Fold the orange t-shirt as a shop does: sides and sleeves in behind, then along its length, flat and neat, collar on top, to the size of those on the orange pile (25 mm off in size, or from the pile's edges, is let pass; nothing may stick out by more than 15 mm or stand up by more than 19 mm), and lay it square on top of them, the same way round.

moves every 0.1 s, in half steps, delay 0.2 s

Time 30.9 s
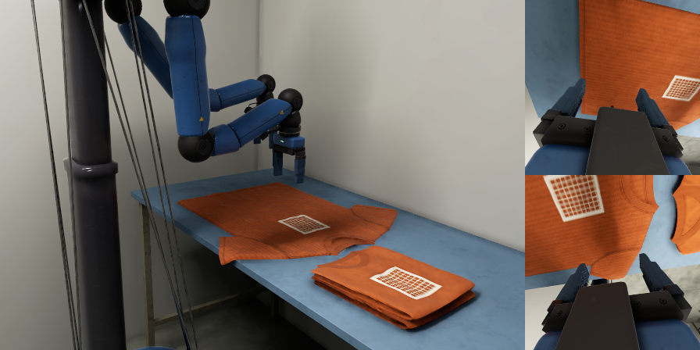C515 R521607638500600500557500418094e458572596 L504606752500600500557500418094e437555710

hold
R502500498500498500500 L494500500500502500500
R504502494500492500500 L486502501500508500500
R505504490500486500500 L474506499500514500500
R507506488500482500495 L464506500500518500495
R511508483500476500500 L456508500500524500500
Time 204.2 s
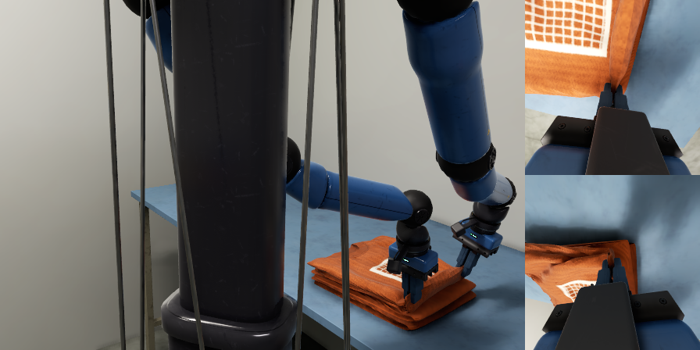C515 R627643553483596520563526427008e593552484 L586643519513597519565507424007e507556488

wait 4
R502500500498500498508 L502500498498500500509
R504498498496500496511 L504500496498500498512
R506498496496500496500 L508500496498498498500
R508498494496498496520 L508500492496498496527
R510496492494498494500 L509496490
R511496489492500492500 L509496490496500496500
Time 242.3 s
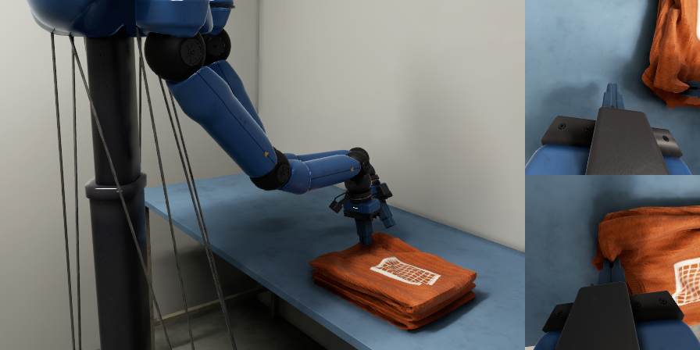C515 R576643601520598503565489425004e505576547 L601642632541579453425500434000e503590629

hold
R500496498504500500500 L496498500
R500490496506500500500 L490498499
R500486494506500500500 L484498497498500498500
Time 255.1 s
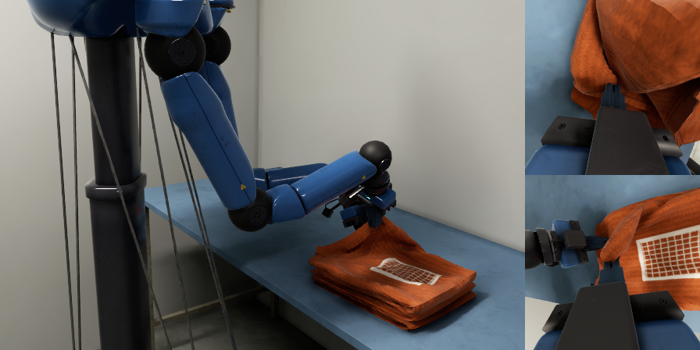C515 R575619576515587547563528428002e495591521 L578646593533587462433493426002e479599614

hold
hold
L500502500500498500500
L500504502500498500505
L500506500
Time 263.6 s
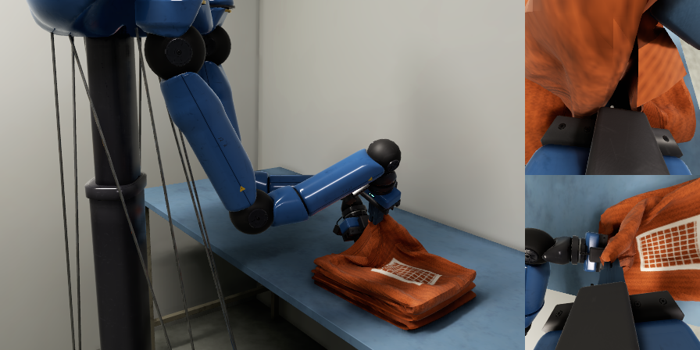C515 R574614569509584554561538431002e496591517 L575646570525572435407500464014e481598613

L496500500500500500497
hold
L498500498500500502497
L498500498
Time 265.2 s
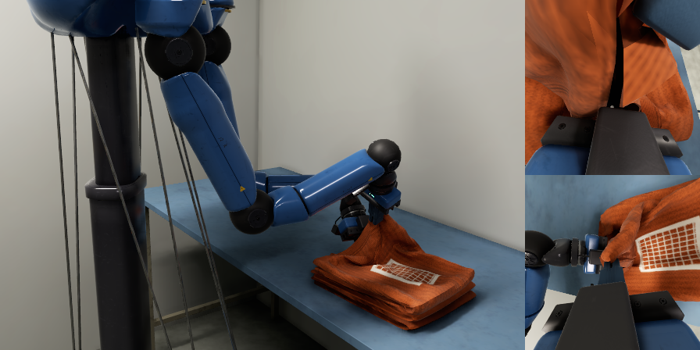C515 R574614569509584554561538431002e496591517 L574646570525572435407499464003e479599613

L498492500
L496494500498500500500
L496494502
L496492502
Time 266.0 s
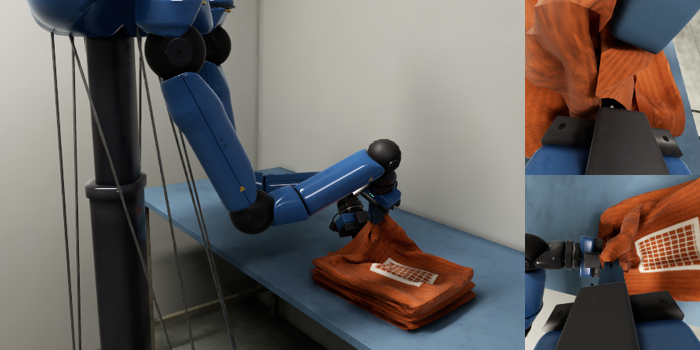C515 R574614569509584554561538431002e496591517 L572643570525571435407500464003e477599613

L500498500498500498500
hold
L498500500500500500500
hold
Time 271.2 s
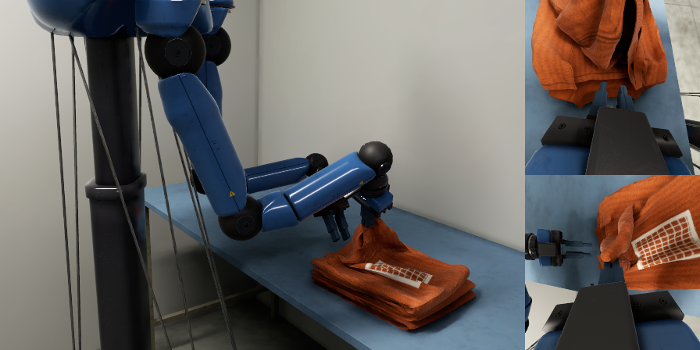C515 R568615564509584554561538431002e491594514 L557637595528574439409500458022e463600614

L504498532504498502500
L504498532504496502500
L506498532504496502500
L506500530504498502500
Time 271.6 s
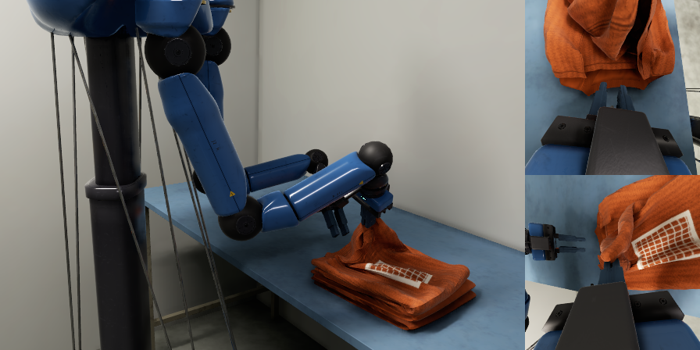C515 R569615564509584554561538431002e491594514 L558637602528577442410500456022e465600614

L503500524504498502500
L503500518
L503498512
L500498506
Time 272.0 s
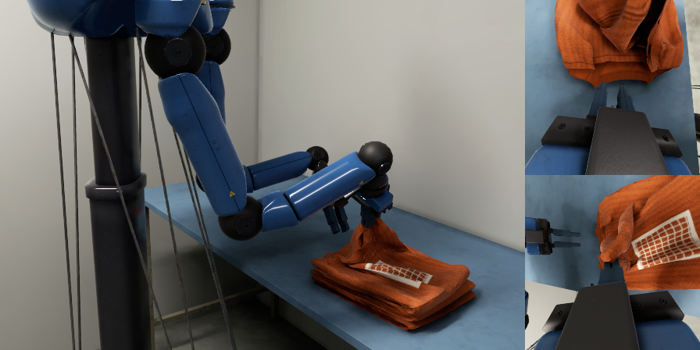C515 R569615564509584554561538431002e491594514 L559637608528578445411500455022e467600615

hold
L500500500
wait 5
L500498498
hold
hold
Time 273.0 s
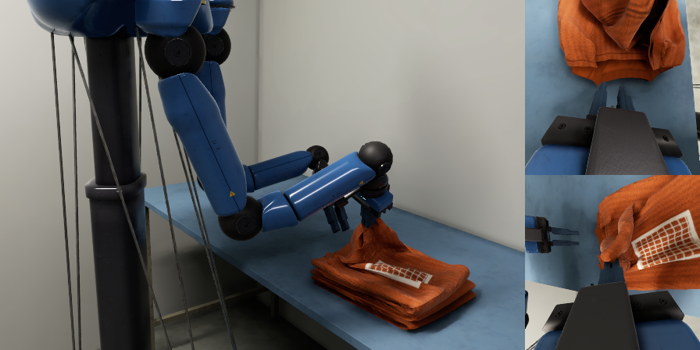C515 R569615564509584554561538431002e491594514 L559637609528578445411500455022e468600615

hold
L510498503502498502496
L520496505504498502489
L532494504506498504500
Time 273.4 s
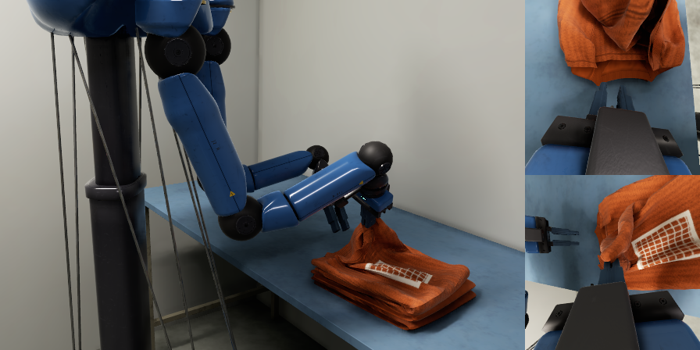C515 R568615564509584554561538431002e491594514 L560637609528579445411500454022e469600615

L542494504506498504478
L552494501508496504500
L560496501508496506500
L564496499508496506500
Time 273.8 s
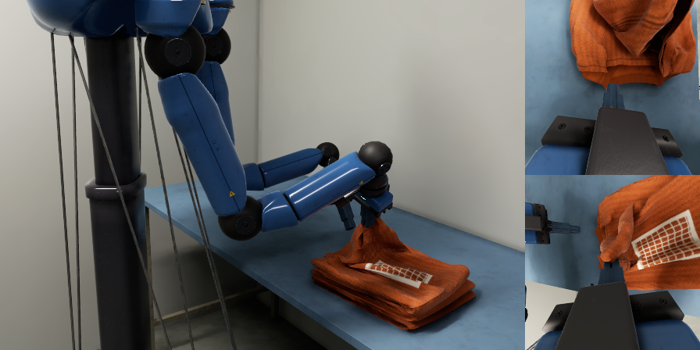C515 R569615564509584554561538430002e491594514 L569636609527582450412500452000e477599617

L564498495510496503500
L562498491510496503500
L560498489508496506500
L553500487506498504500
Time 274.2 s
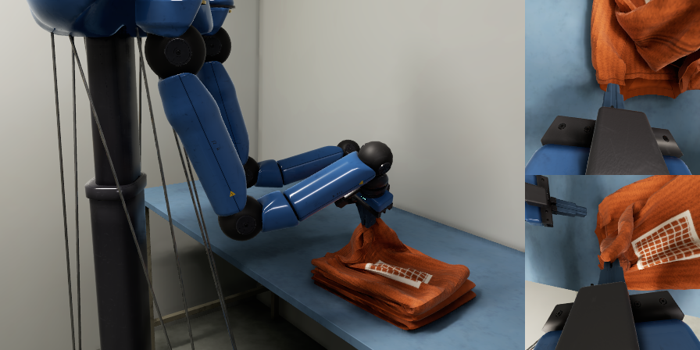C515 R569615564509584554561538430002e491594514 L584635608525587457413500450000e491596619

L545500488506498502500
L534498492504498502500
L522498493502498502500
L510500497
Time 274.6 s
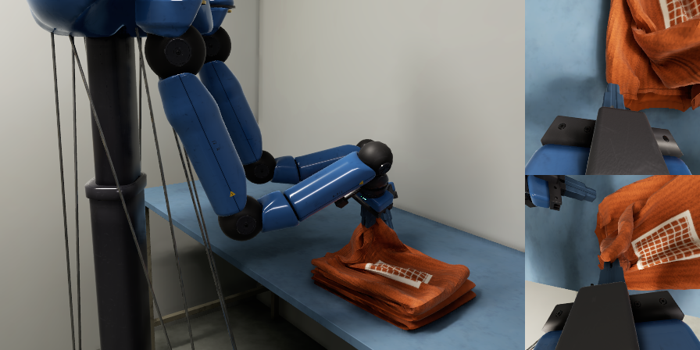C515 R569615564509584554561538431002e491594514 L594635606523589461414500449000e502592619

hold
L500498500
hold
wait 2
L500500494
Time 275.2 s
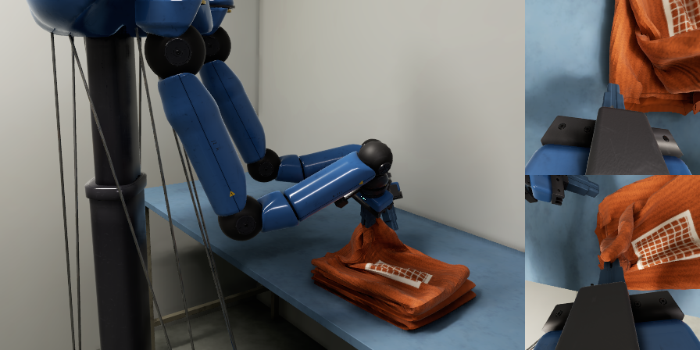C515 R569615564509584554561538431002e491594514 L596635605523589461415500448000e503592619

L499500488500502500500
L499500482
L499500476500502500500
L500500470500504500500
L500502466500504498500
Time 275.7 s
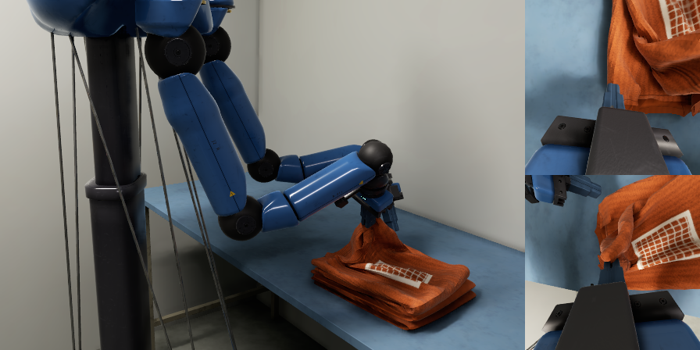C515 R569615564509584554561538431002e491594514 L596635602523589461414500449000e503592617

L500502464500504498500
L500502464500506500500
L500504464500506500500
L502506464500506500500
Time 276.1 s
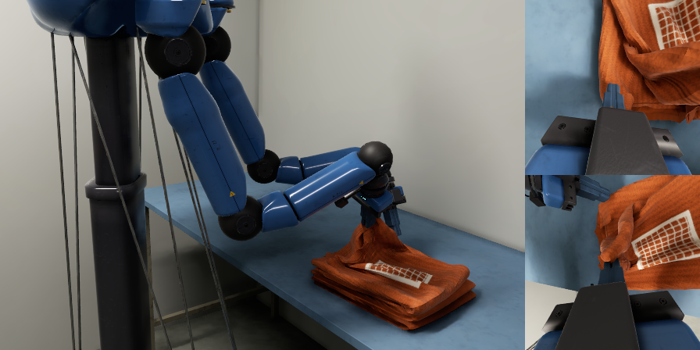C515 R569615564509584554561538431002e491594514 L596636595522589461412500452000e504591615

L502508464500506500500
L502510466500506500500
L502514468500506500500
L503518472500506500500
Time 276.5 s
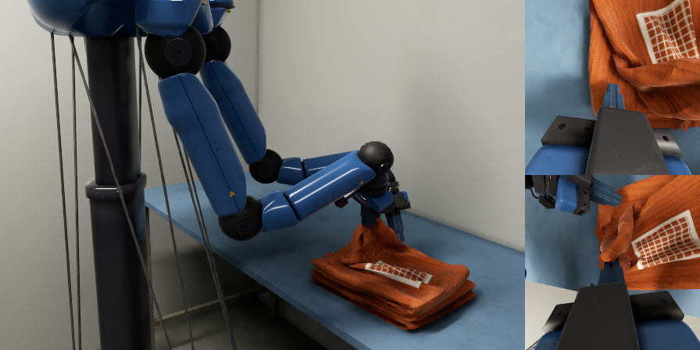C515 R569615564509584554561538431002e491594514 L596638587520589460410500456000e505591613

L503524478
L501528484500504500500
L501528490
L500524496
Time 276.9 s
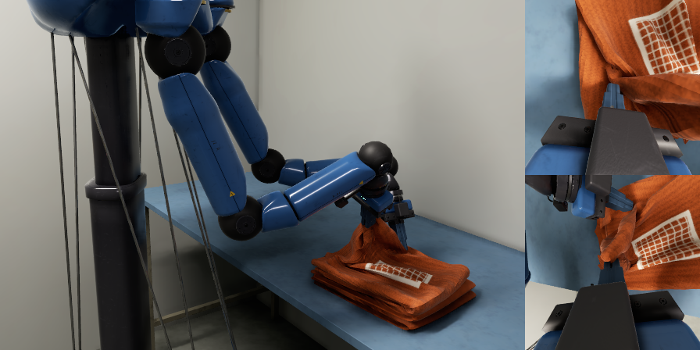C515 R569615564509584554561538431002e491594514 L597643581518589459409500459000e507590611

L500518498
L500514500
hold
L498504500
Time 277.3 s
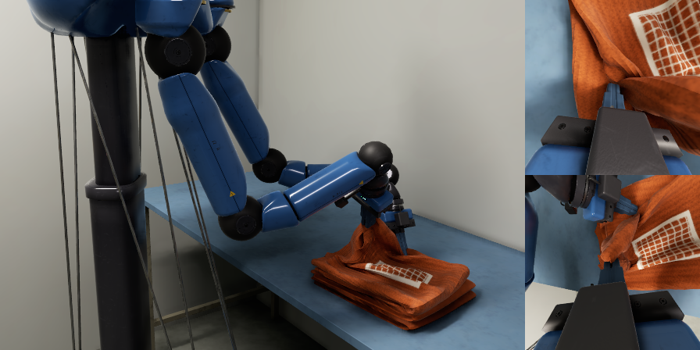C515 R569615564509584554561538431002e491594514 L597647580518589459408500460000e507590611

hold
hold
hold
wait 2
L498500498
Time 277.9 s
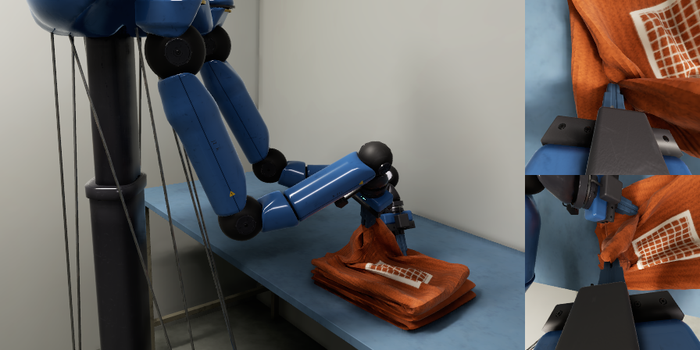C515 R568615564509584554561538431002e491594514 L597648580518589459408500460000e507590611

L498500496
L496502494
L494502494
L492500492
L492498490
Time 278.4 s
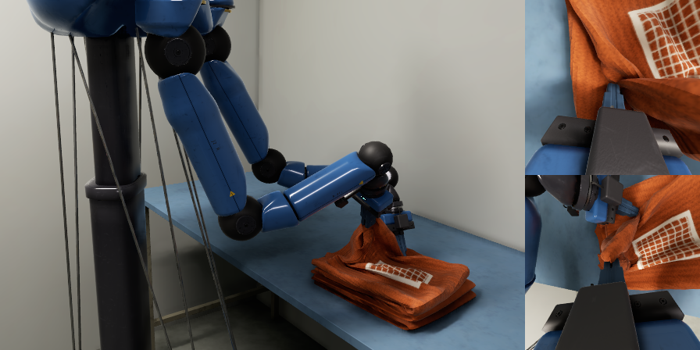C515 R569615564509584554561538431002e491594514 L596648579518589459408500460000e506590610

L492498490
L492500490498500500500
L492500490
L491500488
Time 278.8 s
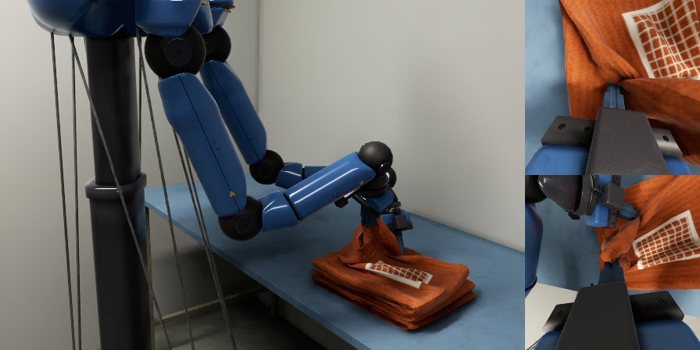C515 R569615564509584554561538431002e491594514 L594648577518589459408500460000e504591610

L494500490
L494500492
L494500494
L496500496
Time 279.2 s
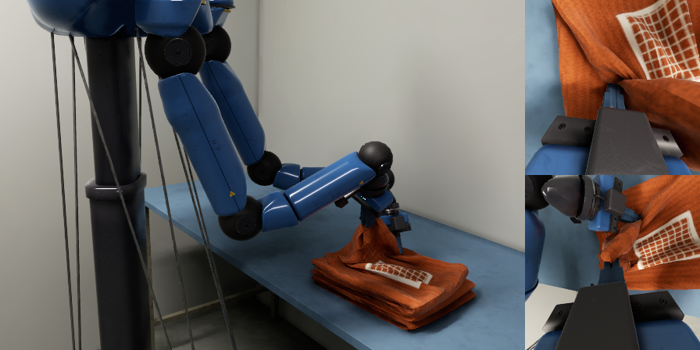C515 R569615564509584554561538431002e491594514 L593648575518589458408500460000e503592609

hold
hold
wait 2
L500490500
L498478502
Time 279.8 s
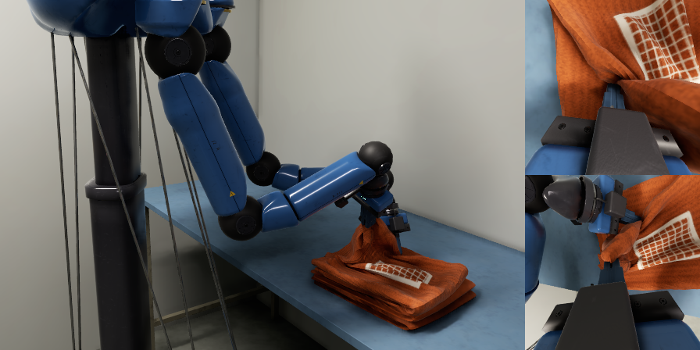C515 R569615564509584554561538431002e491594514 L592648574518589458408500460000e503592609

L498468506
L501462514
L510462530500498500500
L518468543500494500500
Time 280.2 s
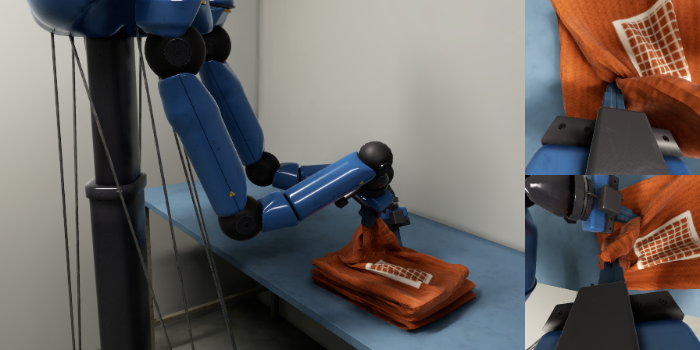C515 R569615564509584554561538431002e491594514 L592642576518589458408500460000e502592610

R500500500 L523474551500494500500
L523478553500496500500
L521484555500496500500
L519490557500494500500
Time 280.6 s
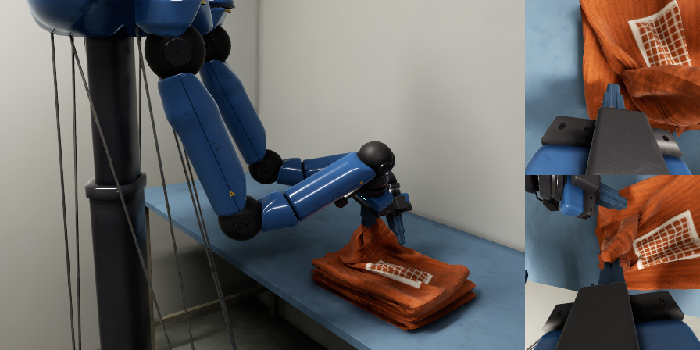C515 R569615564509584554561538431002e491594514 L597636587520589459410500457000e506590613

L517496561500494500500
L513498561500494500500
L509500562500494500500
L507500560500494500500
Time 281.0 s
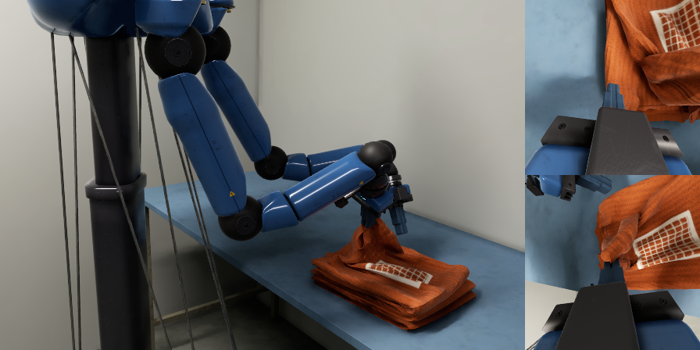C515 R569615564509584554561538431002e491594514 L600634600521589459412500453000e509589618

L503500554500494500500
L502498546
L502498534502498500500
L499500522502498500500
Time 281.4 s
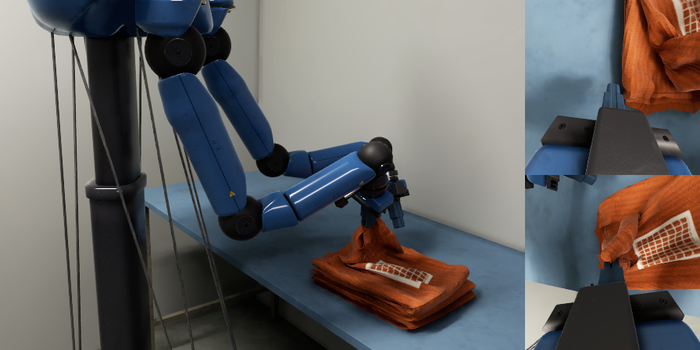C515 R569615564509584554561538431002e491594514 L602634612523589460414499450000e510588622

L499502512
hold
hold
hold
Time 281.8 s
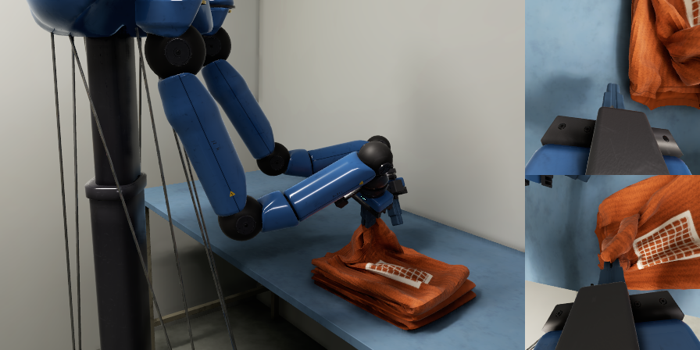C515 R569615564509584554561538431002e491594514 L602635616523589461414500449000e510588623

R500502504498502500500
R502504508 L500498502
R505506512498500498500 L500498504498498500500
R505508516496498498500 L498500504
R505510522494500498500 L498502506500498498500
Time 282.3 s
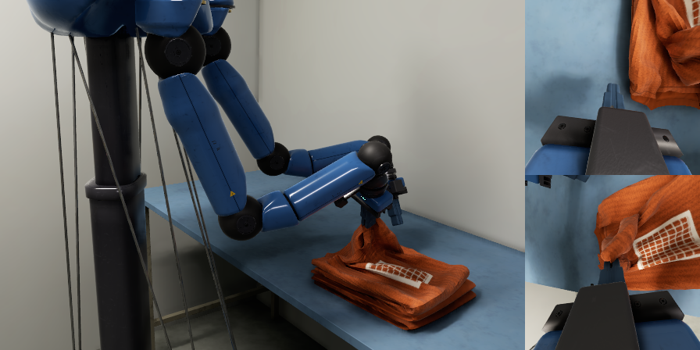C515 R569615565510584553561537430002e491594515 L602634616523589461414500449000e510588623

R507512524494500496500 L500500508500498498500
R507512526494500496500 L500500506500496500500
R505514526494500498500 L500500506
R505514524496498498500 L500500508498498500500
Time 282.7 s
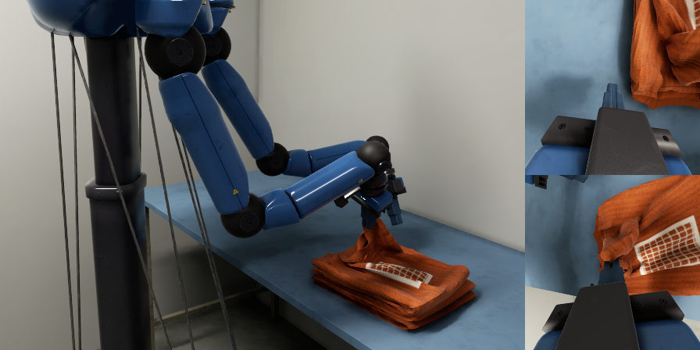C515 R570618570511587549562532428002e492593518 L602635617525589461415500447000e509588623

R505514524496498496500 L500500508498498498500
R507512524494500496500 L498500506
R505514524492500498500 L498500506500498500500
R505514524492500498500 L500500508
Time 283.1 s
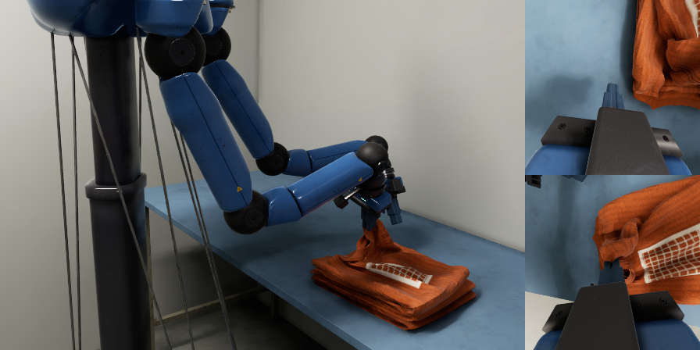C515 R572621576513588545563528428002e494592521 L602635619526588460416500445000e509588624

R505514524492500496500 L502500508500498500500
R505514524492500496500 L500500506498498498500
R505516524492498498500 L500502506498498498500
R505516524492498498500 L500502506500498500500
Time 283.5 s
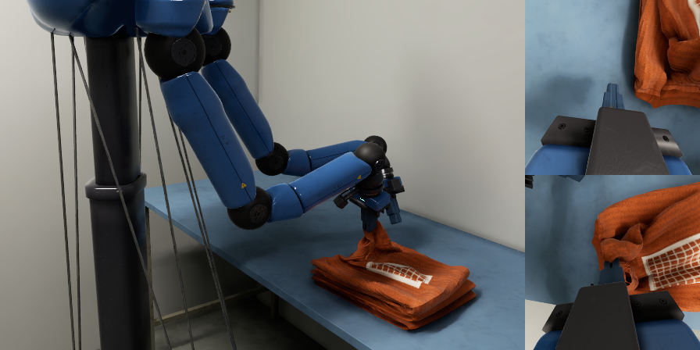C515 R573625581514591539564522426002e495591524 L602635620526588461417500444000e509588625

R505514524492500496500 L500500506500498500500
R505514522492500496500 L500500508
R503514524492500498500 L498500508498498500500
R503516524492500498500 L498500506498496498500
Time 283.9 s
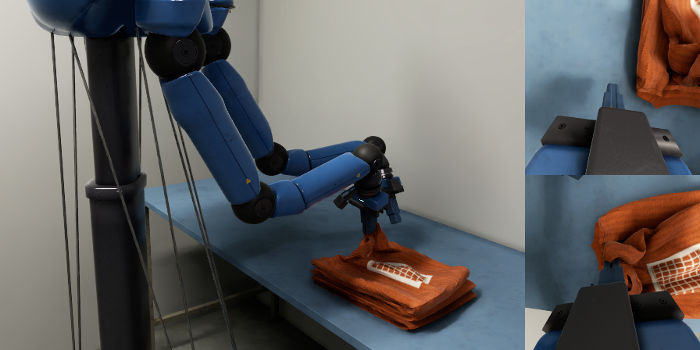C515 R574628586516593533565516425002e497589528 L602635622528588460418500443000e508588625

R503516522492500498500 L498502504
R503516522490500499500 L498500504500498500500
R503516522490498499500 L498500506500498500500
R503516522490500499500 L498500506
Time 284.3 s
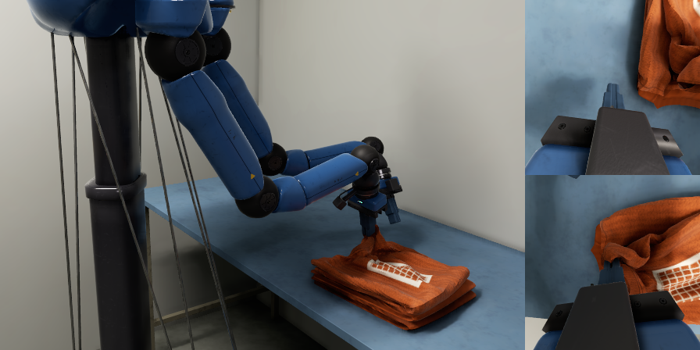C515 R575632591517595527565510425002e499586533 L602636623529587460419500441000e508589626

R503516522490500497500 L498500506498498498500
R501518520488500497500 L498500506
R501518520488500499500 L496502508500496500500
R503520520488500499500 L497502510500496500500
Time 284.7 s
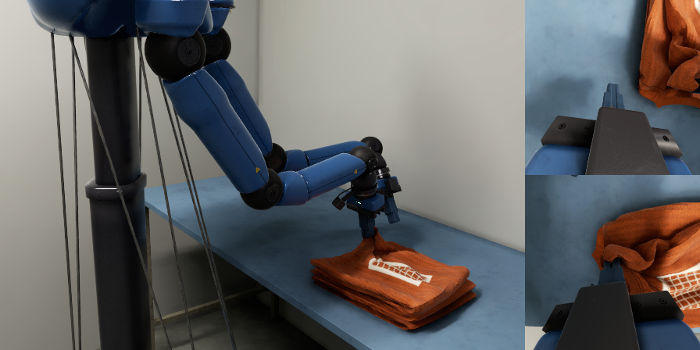C515 R576636596518596519565503424002e502583538 L601636624530586460420500440000e507589626

R503520518490500499500 L497502510500496500500
R503518516492500496500 L498502508
R501516512492500498500 L498502506500498500500
R500510508492500498500 L498500506500496500500
